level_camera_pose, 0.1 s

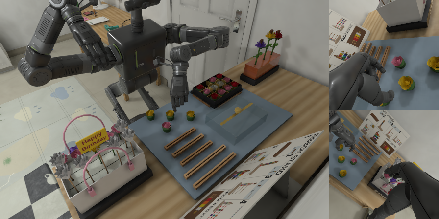R -275 369 706, 0 100 0, 70 0 -72, 96, tips 15 -12 123, 21 106 124, 4 106 125, -13 107 122, -28 104 102. L 13 611 695, 0 100 1, 12 -1 99, 29, tips 15 -16 124, 15 -78 126, 7 -43 74, -10 -40 66, -22 -39 59. Base. Camera 723, -4 67 74, 100 6 0
R431592426500600500570500428096t500500500i500500500m500500500r500500500l500500500 L503653424500600501512499599029t500500500i500500500m500500500r500500500l500500500 B500500500

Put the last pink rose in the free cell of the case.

L496653414500600500512500599030t499500500l501500499
